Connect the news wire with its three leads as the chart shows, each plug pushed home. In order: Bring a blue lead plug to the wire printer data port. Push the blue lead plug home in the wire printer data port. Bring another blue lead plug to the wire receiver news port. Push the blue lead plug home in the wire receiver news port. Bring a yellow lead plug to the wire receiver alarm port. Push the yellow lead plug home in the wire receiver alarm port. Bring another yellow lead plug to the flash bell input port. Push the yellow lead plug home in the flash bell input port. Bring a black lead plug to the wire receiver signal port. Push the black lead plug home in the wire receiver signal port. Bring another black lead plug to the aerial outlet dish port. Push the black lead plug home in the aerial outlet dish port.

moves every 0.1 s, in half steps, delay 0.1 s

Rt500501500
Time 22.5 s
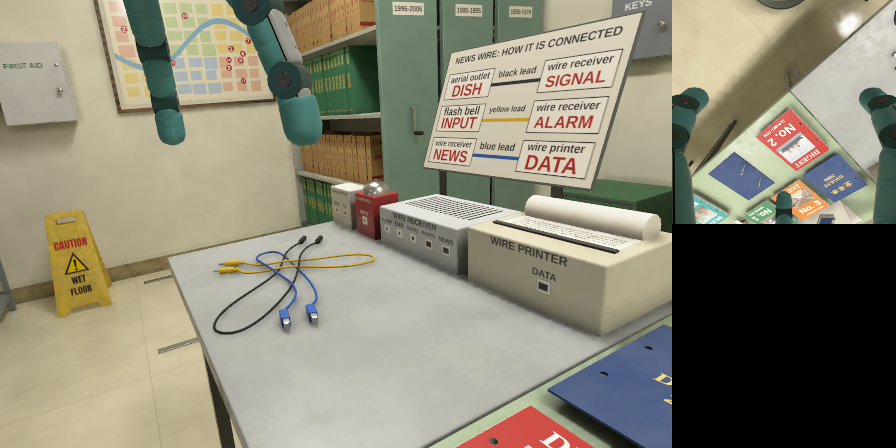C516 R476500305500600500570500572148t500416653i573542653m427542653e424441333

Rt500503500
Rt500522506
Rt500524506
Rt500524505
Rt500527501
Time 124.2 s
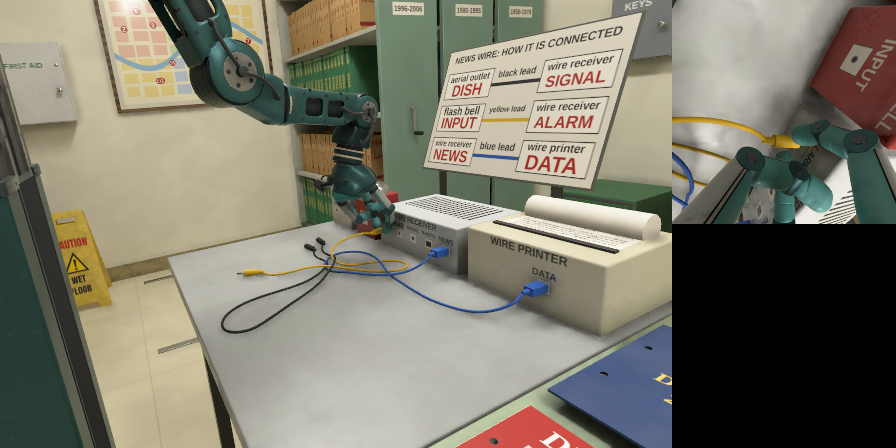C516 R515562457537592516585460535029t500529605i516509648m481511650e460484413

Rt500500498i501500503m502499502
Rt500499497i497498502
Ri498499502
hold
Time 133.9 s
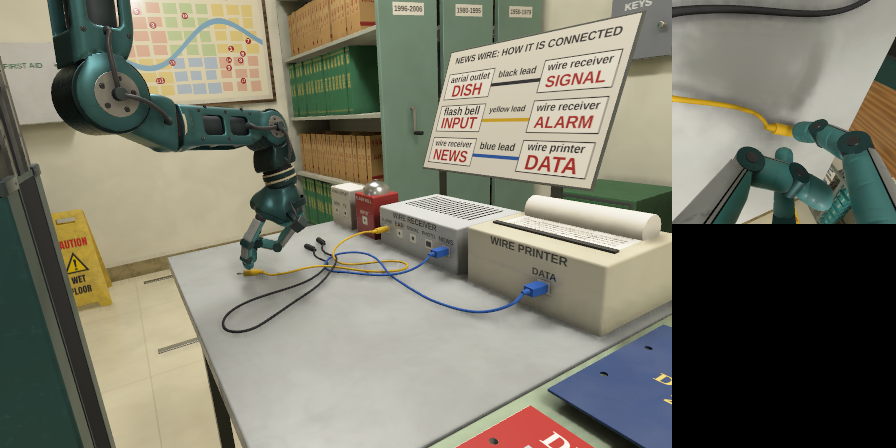C516 R456568433453588498412453497027t500530606i516509652m485509652e428490384

R501520501
R500508500
hold
R500502500500500500500i499499500m500500501
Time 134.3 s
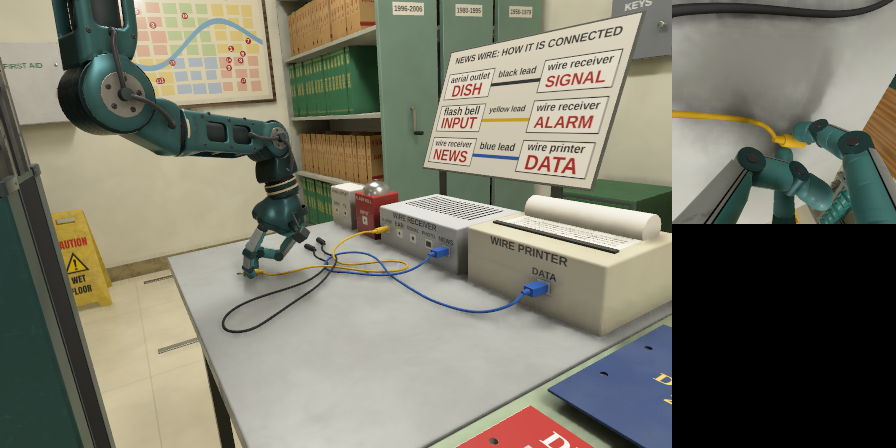C516 R456571433453588498412453497027t500530606i516509652m485509652e428490385

hold
Ri498499501
Ri493496500m507496500
Ri487492493m514492492
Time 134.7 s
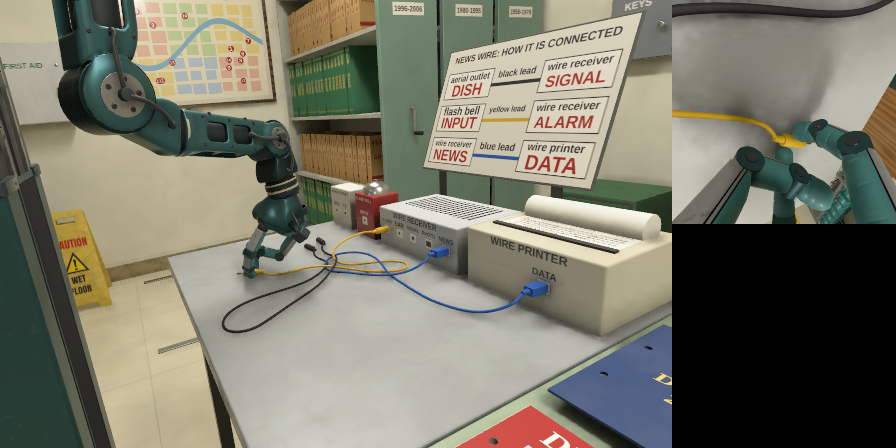C516 R456570433453588498412453496027t500530606i516509653m485509653e428490385

R499504499
Ri492495494m509494493
Ri494495496m506496496
Ri494495497m505497497
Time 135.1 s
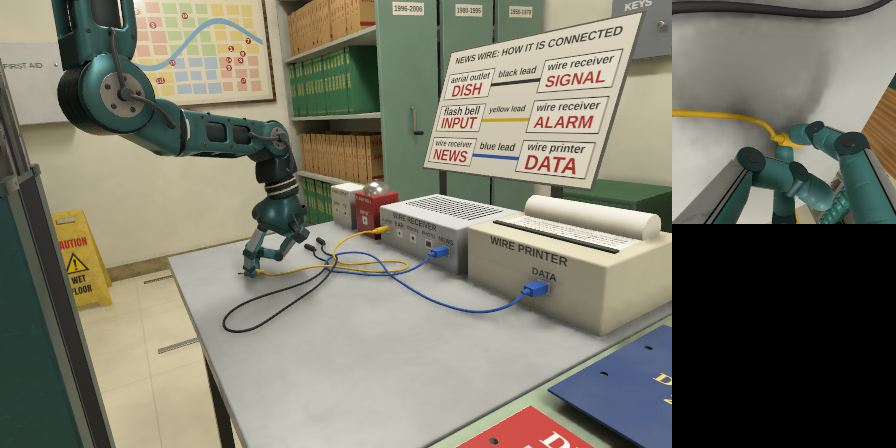C516 R456571433453588498412453497021t500530606i513507651m490506650e428490385

Ri495495498m504497498
Rt500499498i495494498m504497498
Rt500499497i496494498m504497498
Ri497494498m504497498
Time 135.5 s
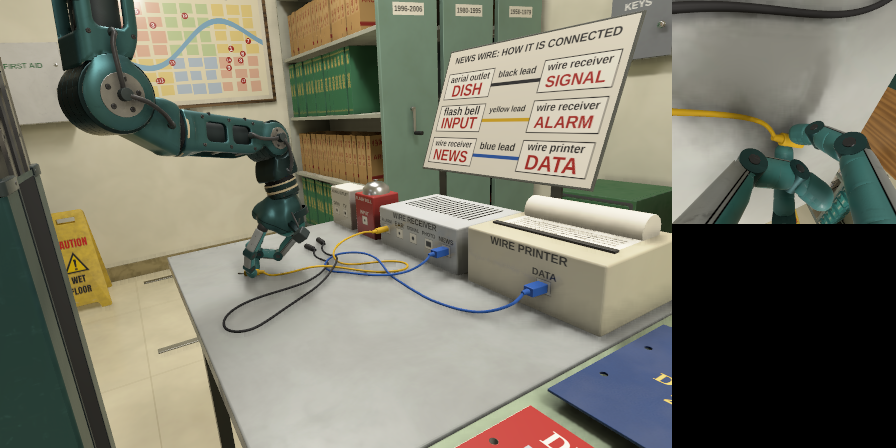C516 R456571433453588498412453497021t500529605i512507651m490506650e428490385

Ri498494498m504496498
Ri498494498m504496498
Rt500500501i499494498m504496498
Ri491495498m510494496
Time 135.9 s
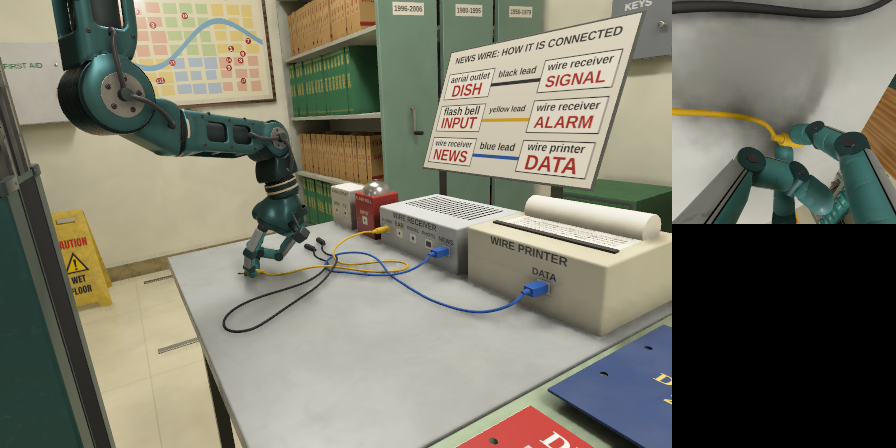C516 R456571433453588498412453497021t500529603i513507651m490506651e428490385

Rt500500502i486492491m514492491
Rt500501502
hold
Rt500500498i487492492m512493492
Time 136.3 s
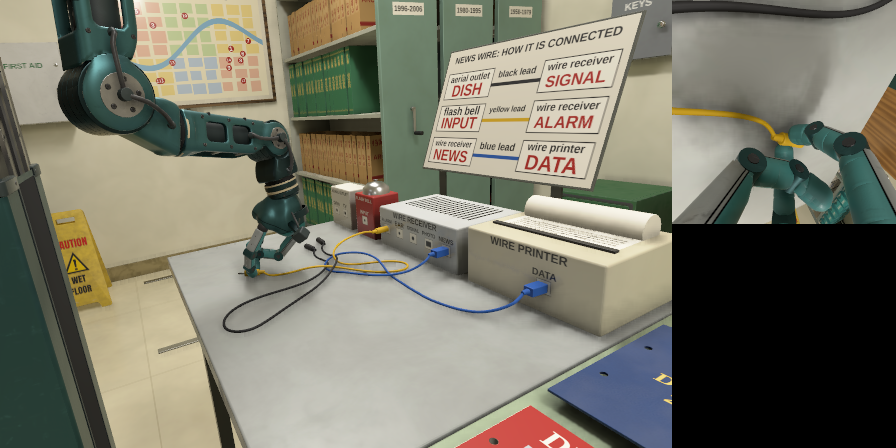C516 R456571433453588498412453496019t500529606i512507651m491505650e428490385

hold
hold
hold
Ri488492493
hold
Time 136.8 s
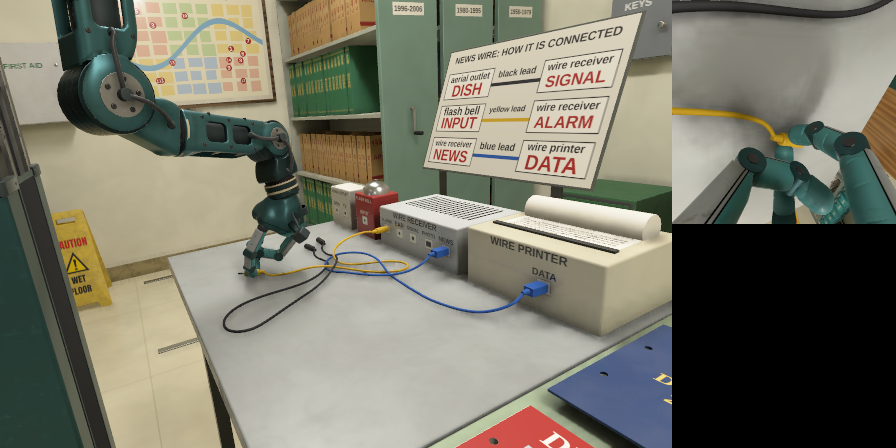C516 R456571433453588498412453496019t500529603i512507651m490506650e428490385

hold
hold
hold
R504482504500504500500
R510464510500510500500
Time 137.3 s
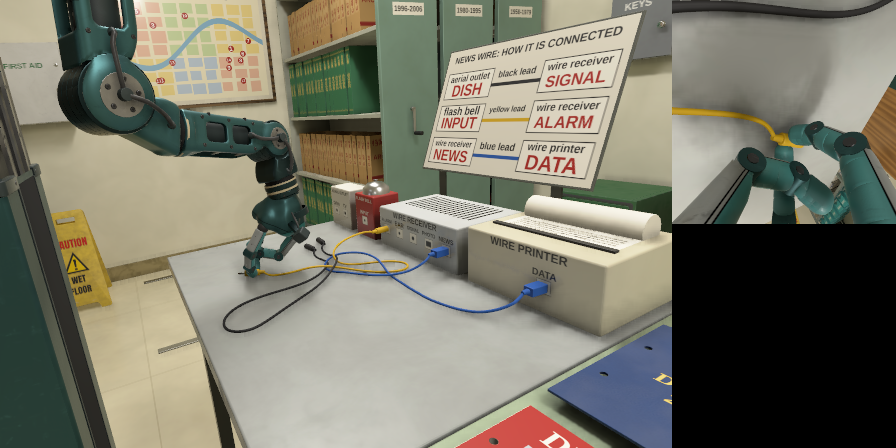C516 R456571433453588498412453496019t500529604i512507651m490505650e428490385

R515464517500528500500
R519480521500546500500
R526490525500556500500
R528492529500558500500
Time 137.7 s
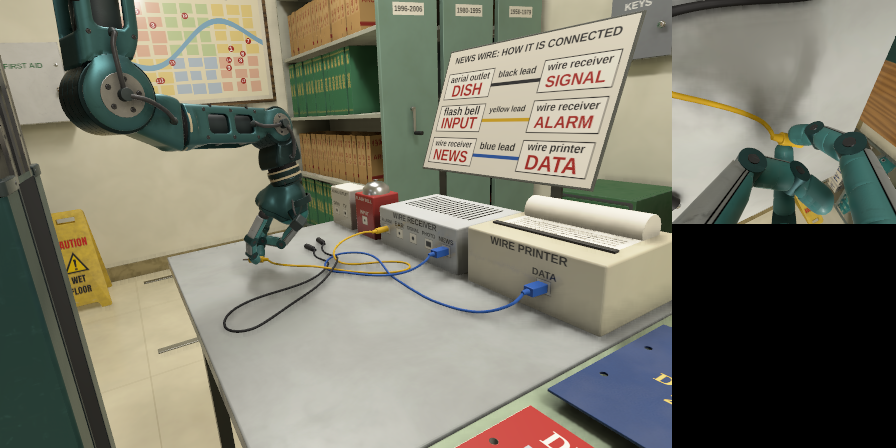C516 R458565436454588507413453513019t500529603i512507651m491505650e428490385

R529492530499558501500
R529494530499558501500
R529494530500558500500
R528494532499560499500
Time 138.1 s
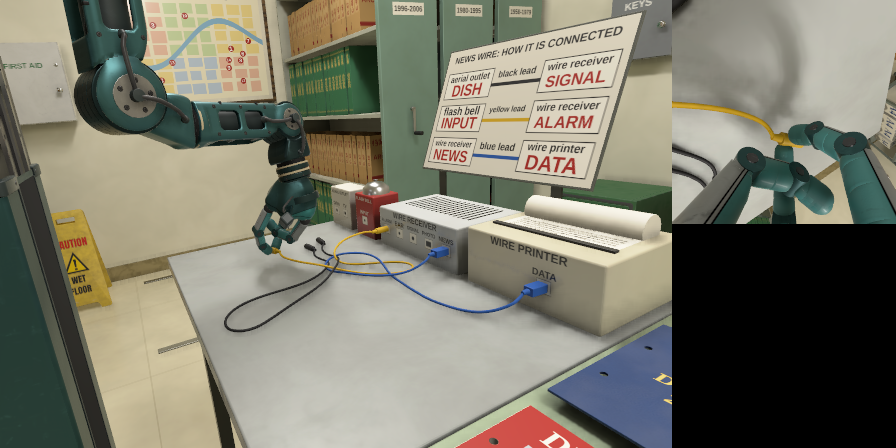C516 R465563444461588527428453551019t500529603i512507651m491505650e432491390

R528494532499560499500
R528496532500558500500
R526498530501558501500
R526498533500558500500
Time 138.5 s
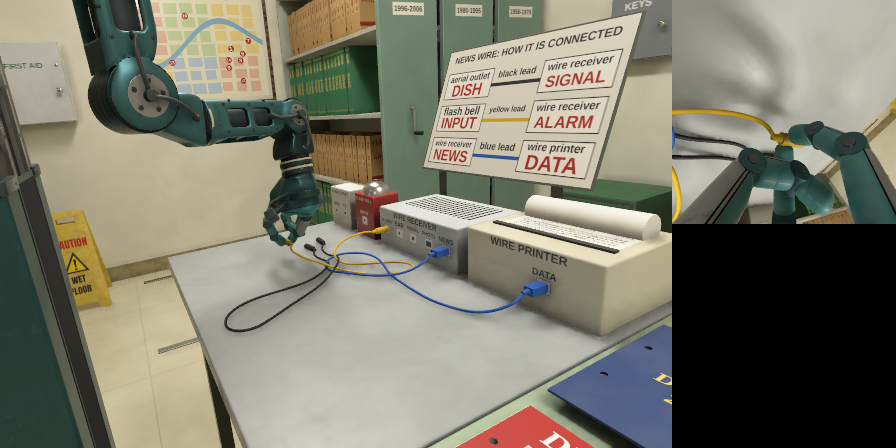C516 R471562450474588539451453573019t500529603i512507651m491505650e434491392

R526498533500558500500
R526498533500560500500
R528498532500560500500
R526500533500558500500
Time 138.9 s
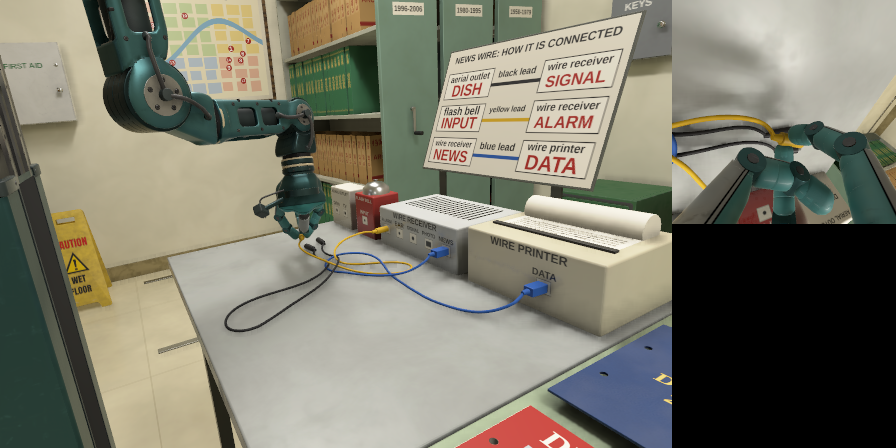C516 R477562457492588546485453587019t500529603i512507651m491505650e437491395

R528500535500558500500
R526502533501558501500
R528502535500560500500
R528504535500560500500
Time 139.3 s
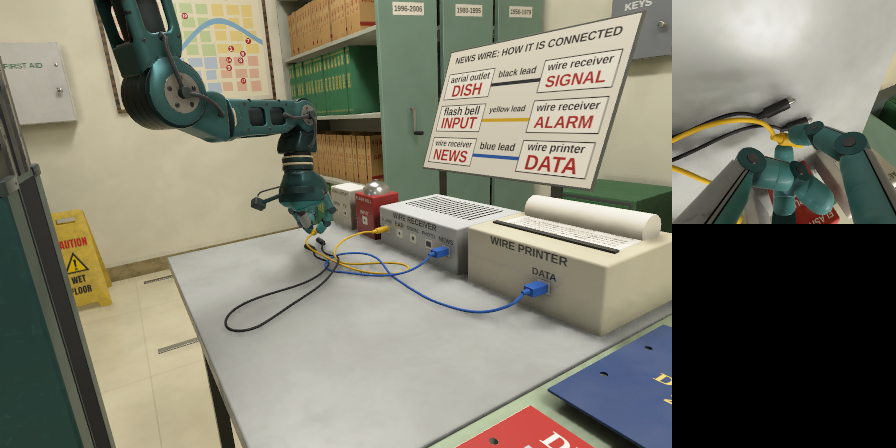C516 R483562464512588545521453586019t500529603i512507651m491505650e441490401

R528504535500558500500
R529504533500558500500
R528504535500560500500
R528506535501558501500
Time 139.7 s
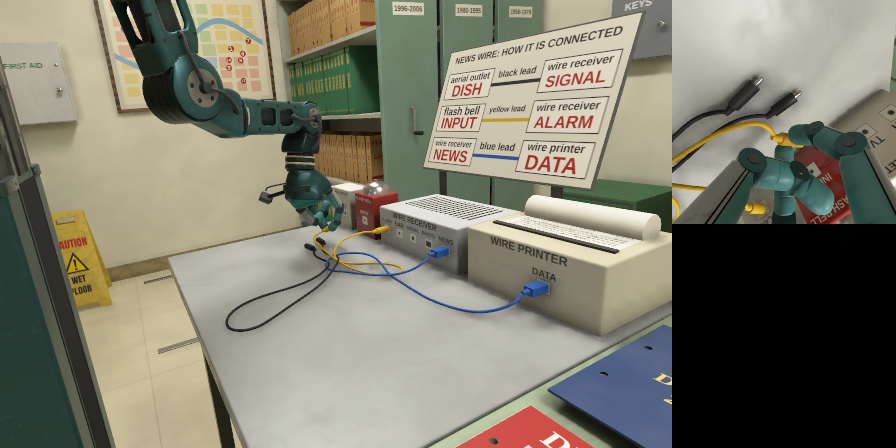C516 R490563471531588535558453567019t500529603i512507651m491505650e447488411

R525506532501552501500
R520504525500542500500
R512502514500526500500
hold
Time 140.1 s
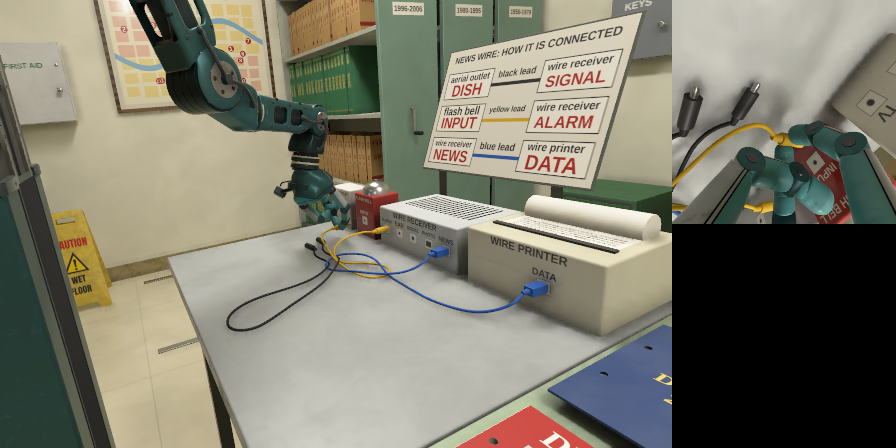C516 R494564476540588524576453545019t500529603i512507651m491505650e450486417

R500500500
hold
hold
hold
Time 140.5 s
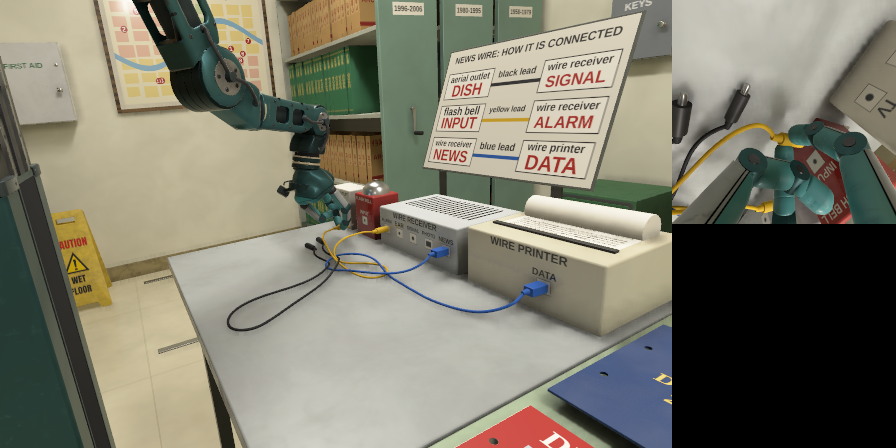C516 R495564477541588522578453542019t500529603i512507651m491505650e451485419

hold
R507494490500498500500
R514490483500496500500
R516488477499494501500
R514490480499494501500
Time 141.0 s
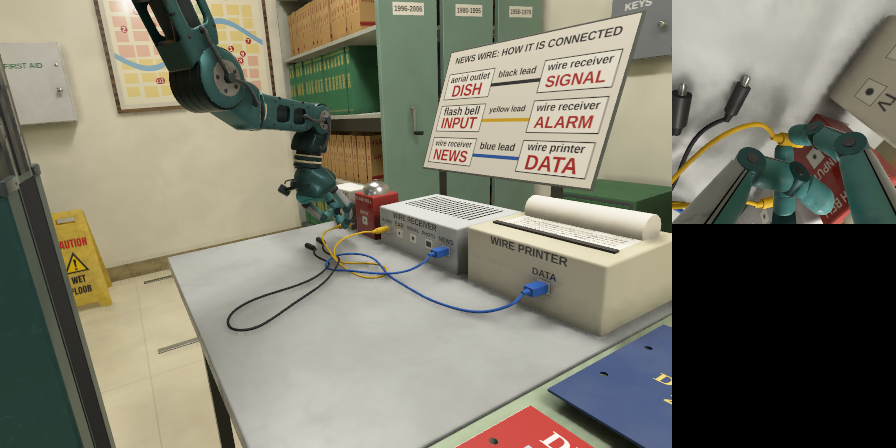C516 R496563475541588523577453543019t500529603i512507651m491505650e451486417

R511494488
R511498503
R522500512
R530500518
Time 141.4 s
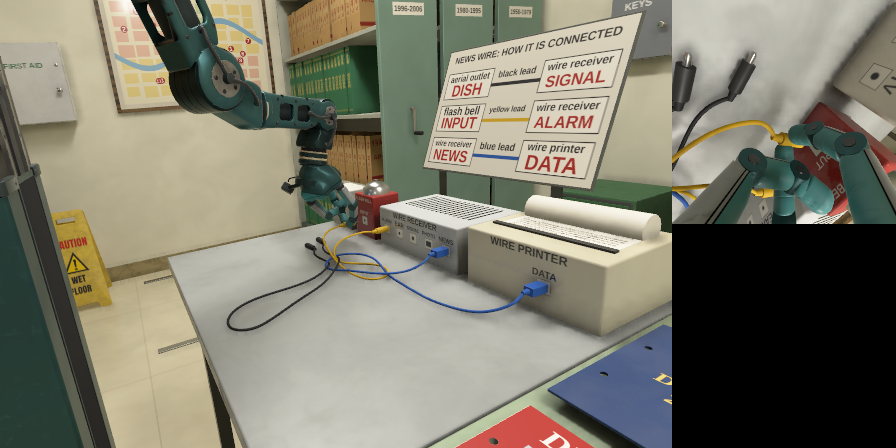C516 R499562474540589523577454545019t500529603i512507651m491505650e453485417

R526500514
R514500508
R509498505
R509498505
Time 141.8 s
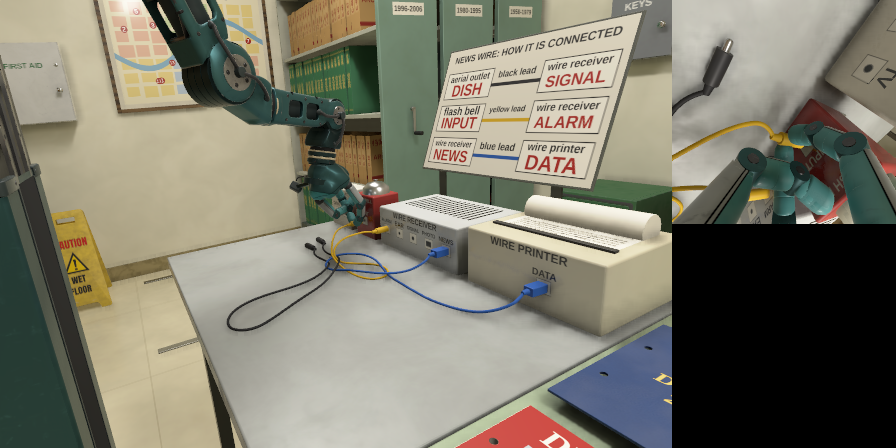C516 R503562475539589523577455545019t500529603i512507651m491505650e455484420

R510498507
hold
R507500504
hold
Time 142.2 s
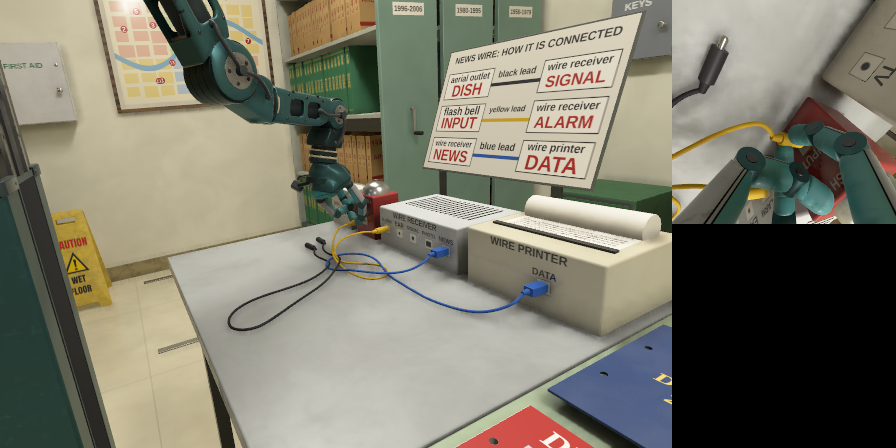C516 R503562476539589523577454545019t500529603i512507651m491505650e456483421

hold
hold
Ri507504499m493504499
hold
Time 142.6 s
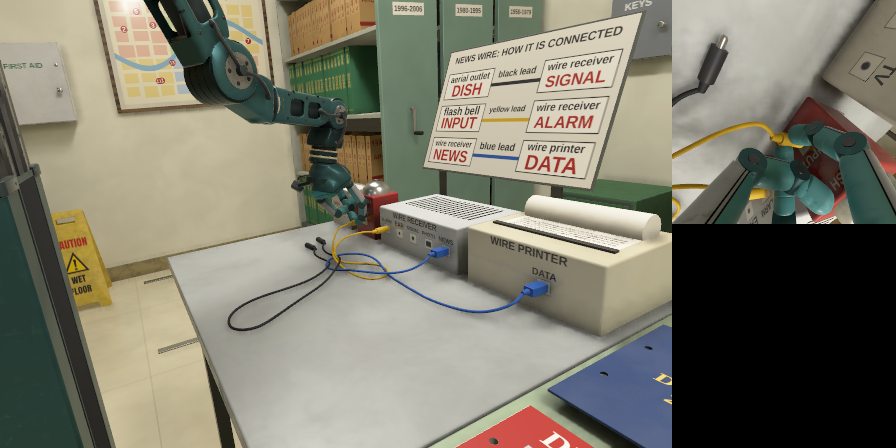C516 R503562476539589523577454545019t500529603i512507651m491505650e456483421

hold
Rt500500501i506504501m492505501
Ri502501502m496502502
Rt500500502i499500502m499501503
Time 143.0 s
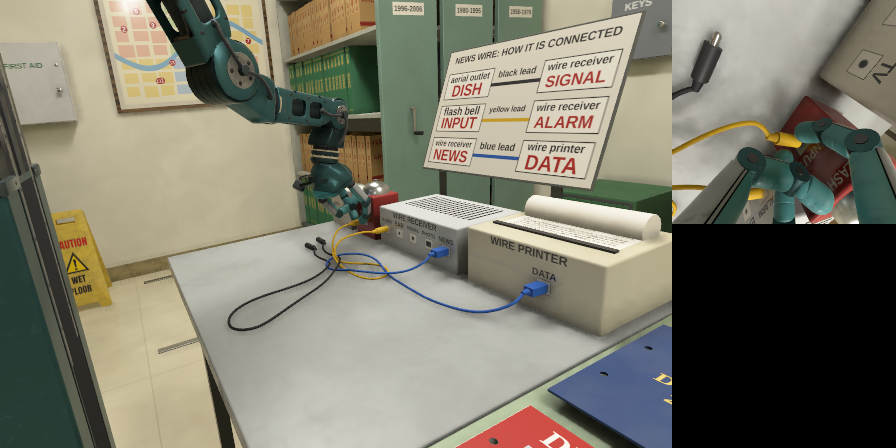C516 R504562476540589523577454545031t500529604i519511650m482510649e456483421

Rt500500502i498499502
Ri498499501
hold
Rt500500501
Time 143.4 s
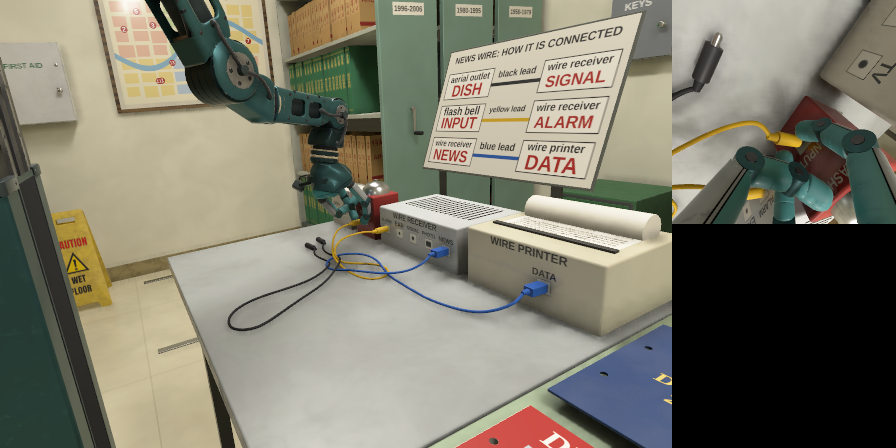C516 R504562476540589523577454545031t500529606i518511652m482510652e456483421

hold
hold
R490502496501502499500
R481504491503504494500
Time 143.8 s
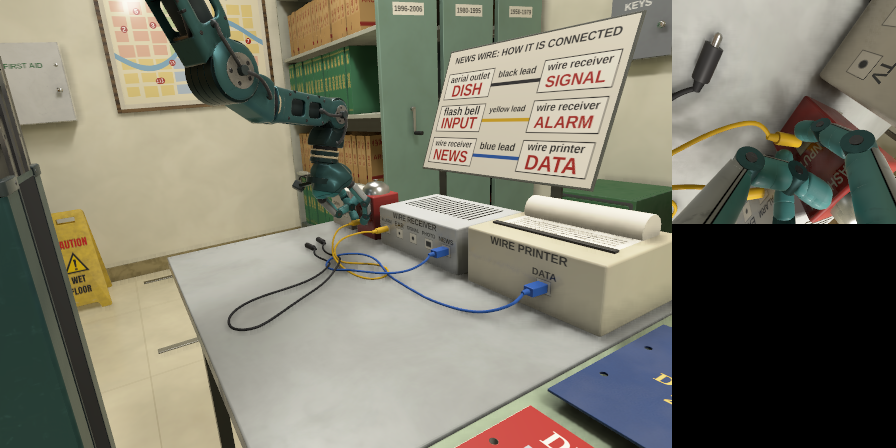C516 R504562476540589523577454544030t500529607i518510652m482510652e456483420

R476506488503504494500
R477504489503504494500
R484504493
hold
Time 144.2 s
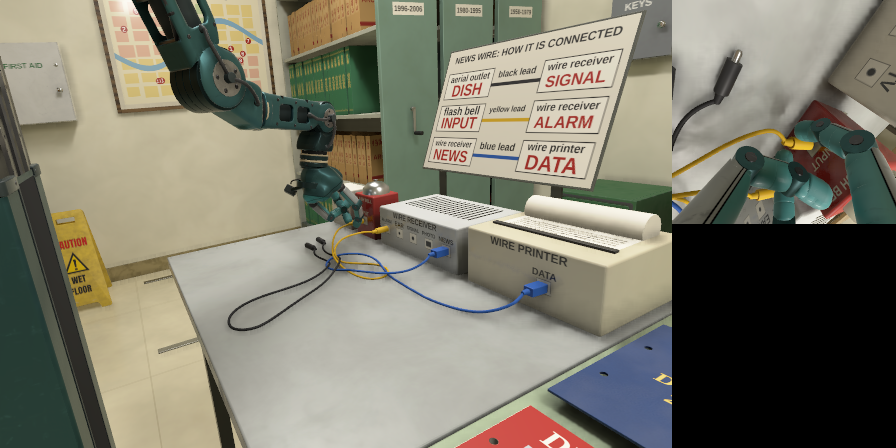C516 R500563474544587524576450542030t500529607i518510652m482510652e452486417

hold
hold
Ri493496501m507496501
Ri486492492m514492492
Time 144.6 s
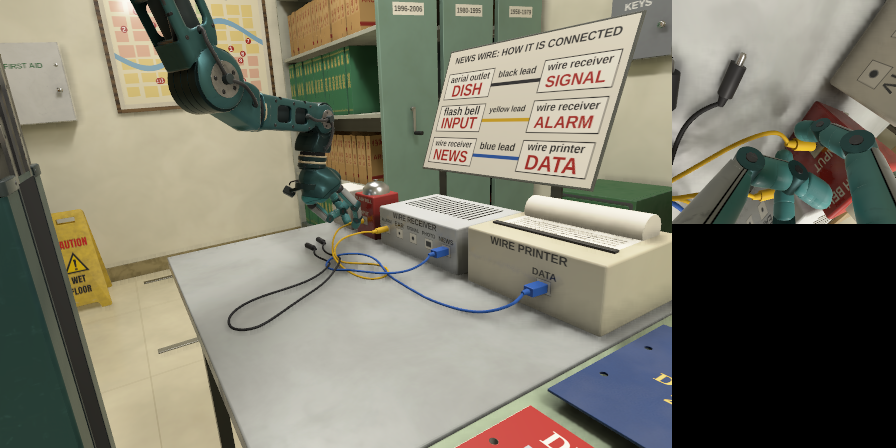C516 R499563474544587524576450542030t500529607i518510652m482510652e451486416

Ri486492492m514492492
Ri486492492m514492492
R499500499i487492491m513492491
hold
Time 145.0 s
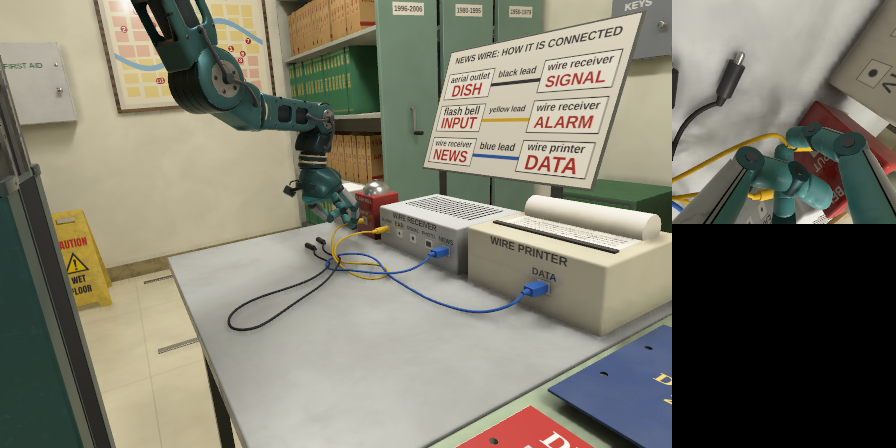C516 R500563474544587524576450542017t500529607i509505649m491505649e451486416

Rt500500498
Rt500500497
hold
hold
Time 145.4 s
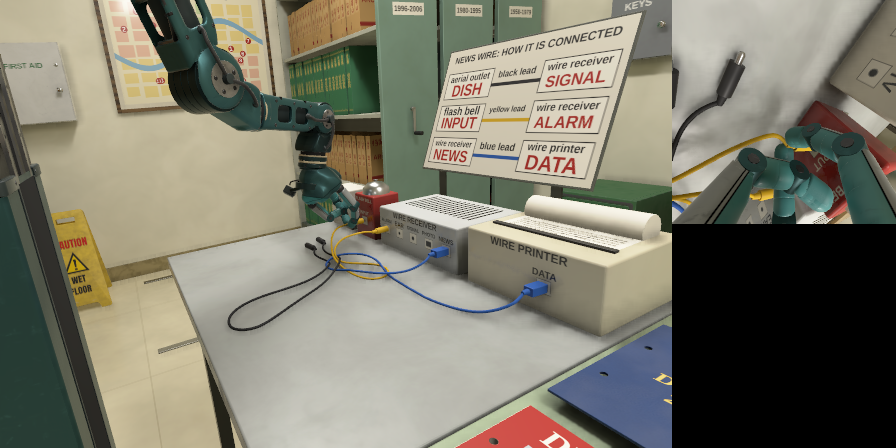C516 R500563474544587524576450541017t500529604i509505649m491505649e451486416

hold
R501502501
R507504504
R510502507
R514498508
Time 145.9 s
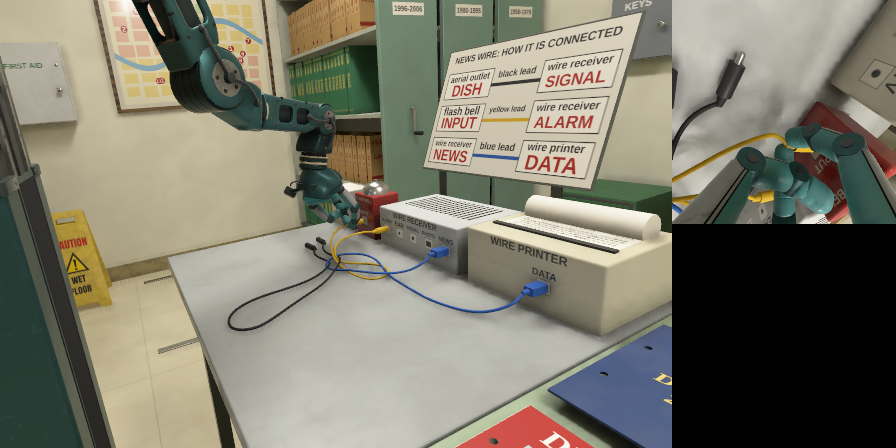C516 R500564474544587523576451542017t500529604i509505649m491505648e451486416

R519496512
R523496514t500499499
R526496516
R527494518
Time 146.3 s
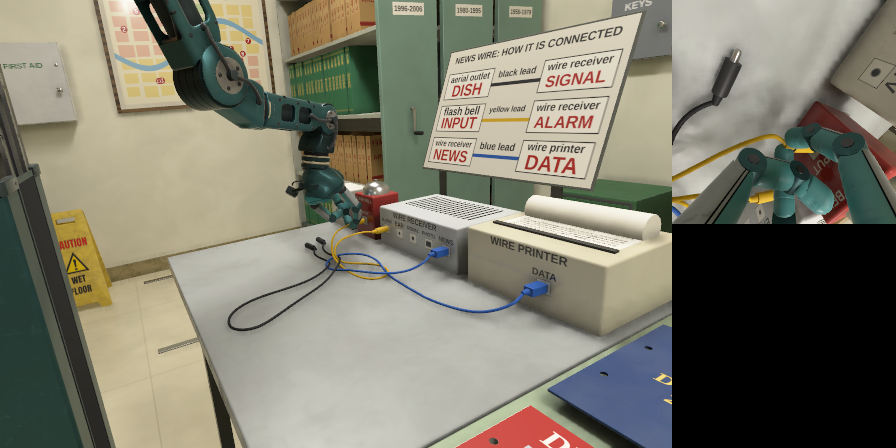C516 R501564474543587523576451542016t500529603i509505648m491505648e453485418

R530494520
R530494518t500501501
R530494518
hold
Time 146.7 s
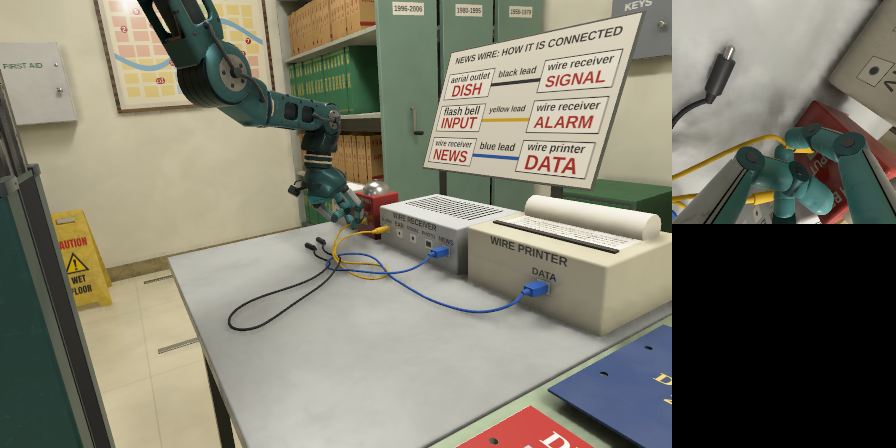C516 R502564475542588522577452543016t500529604i509505648m491505647e454484420

hold
R523494514
R516496512
R510496507
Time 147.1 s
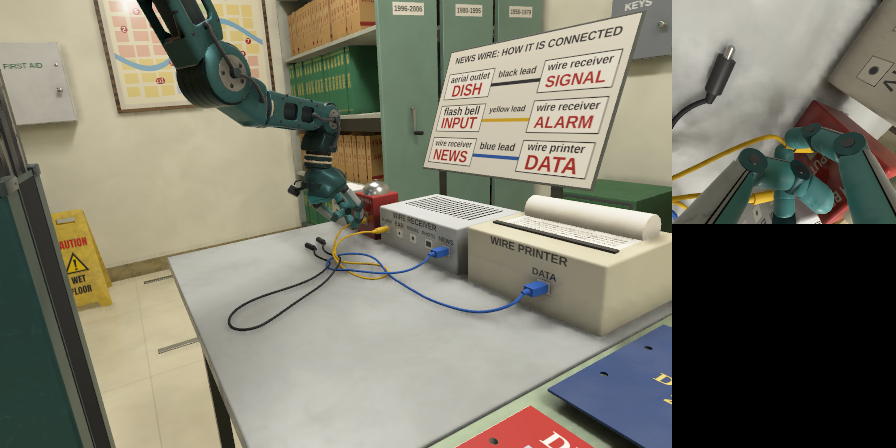C516 R502564475543587523577452542016t500529604i509505648m491505647e454484419

R503498503
R497498500
R493500496
R493500496
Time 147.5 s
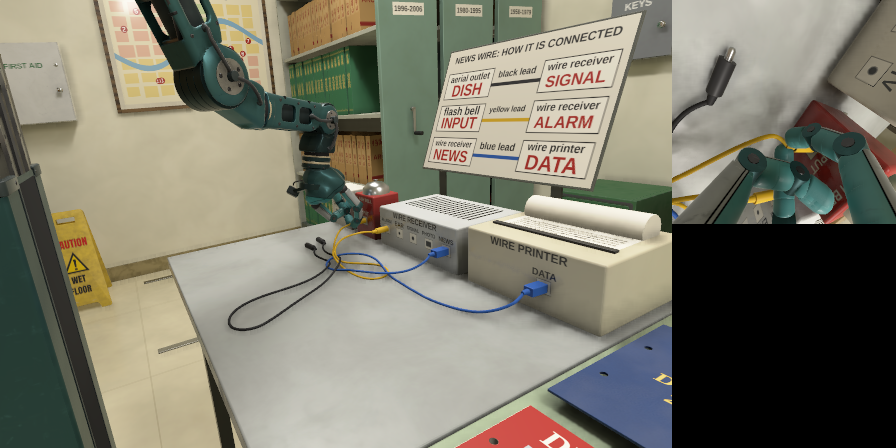C516 R501564475544587523576450541017t500529604i509505648m491505648e453485418

Rt500500501
R494500497500500500500t500500502
hold
Ri504502499m497502499
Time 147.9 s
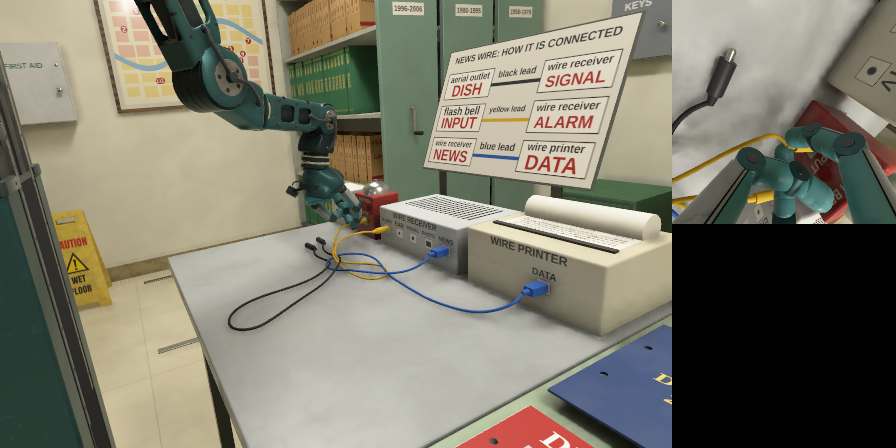C516 R501563475545586524576449541017t500529606i509505648m491505648e452485417

Rt500499498i507504499m493504499
hold
Ri507504499m493504499
Rt500500499i504502502m496502502
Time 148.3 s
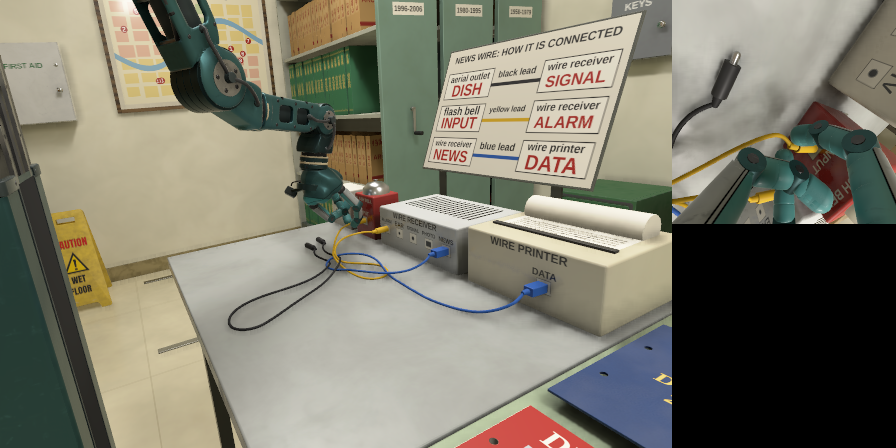C516 R500564475544586524576450541025t500528604i515509647m485509647e452486417

Ri500500503m500500503
Rt500500501i496498502m504498502
Ri497498502m504498502
Rt500501502i499499502m501499502
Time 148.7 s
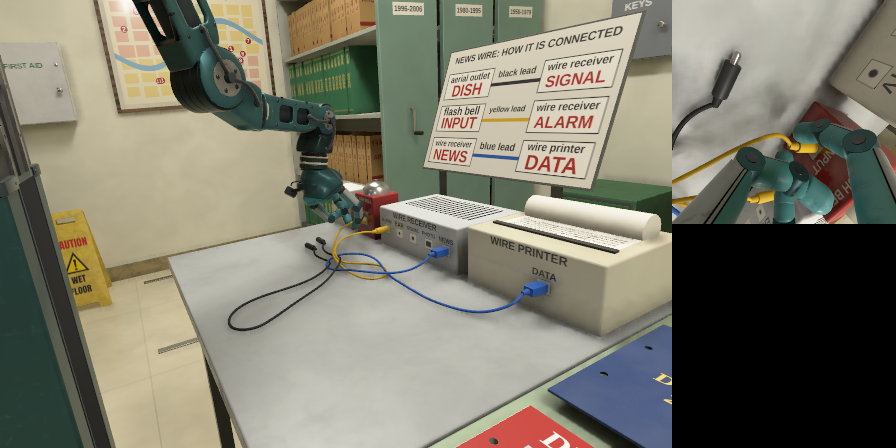C516 R500564475544586524576450541026t500529604i516509650m485509649e451486417

Rt500501502m499500503
Rt500501502
Ri500500501
hold
R499496499
R488480492
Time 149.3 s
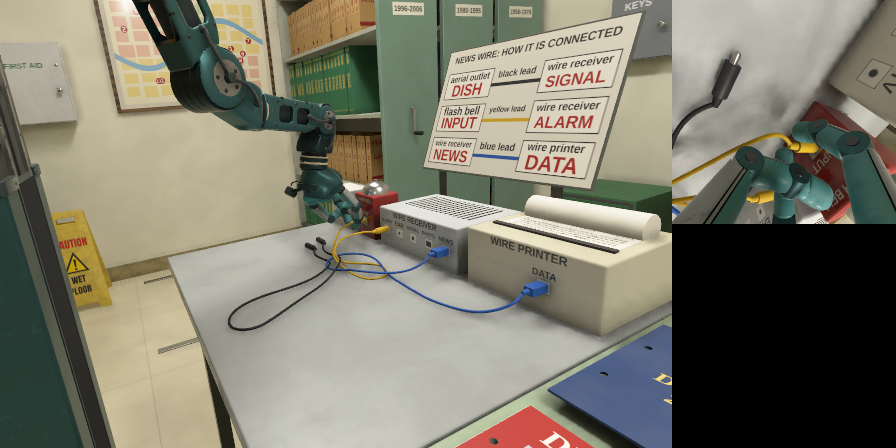C516 R500564475544586524576450541027t500530607i516509652m484509652e451486417

R477464486500496500500
R476464485499478501500
R480476486496458502500
R484488488493444502500
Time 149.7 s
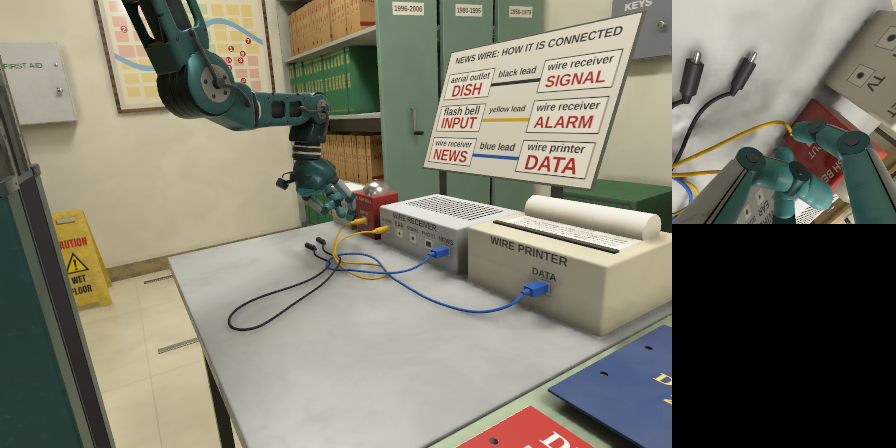C516 R496557472540587529569451553027t500530607i515509653m484509652e448488411

R484494488493440502500
R483496486493440502500
R481498485493442502500
R480498486493442502500
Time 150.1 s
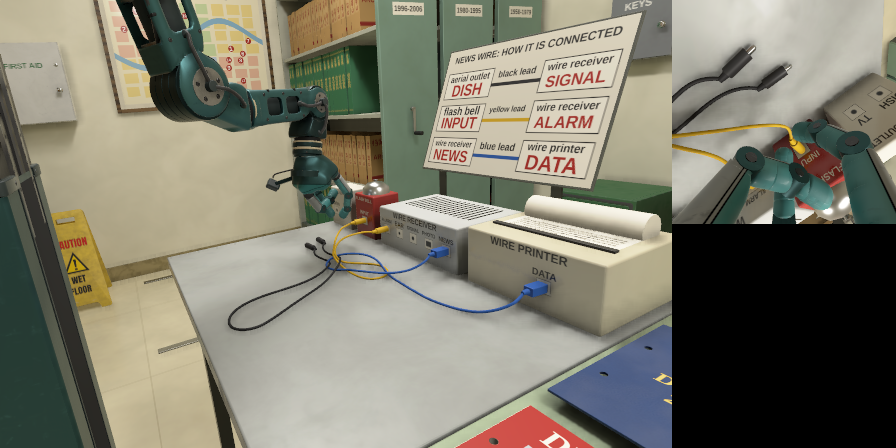C516 R492556470526589538545454576027t500530607i515509653m484509652e446488409

R480500486493442502500
R481504485492440500500
R483506486492440500500
R481508488493442502500
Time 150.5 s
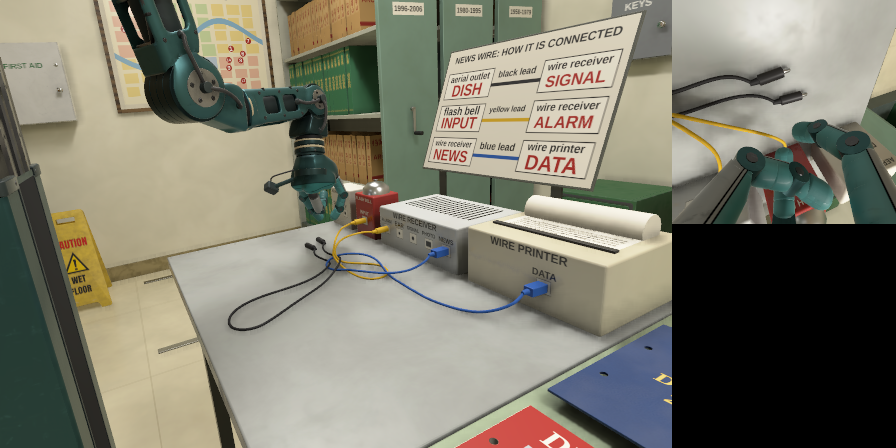C516 R488556467509591540510459591027t500530607i515509653m484509652e445489407

R480508489493442502500
R481510488493440502500
R481512488493440502500
R481514488493442502500
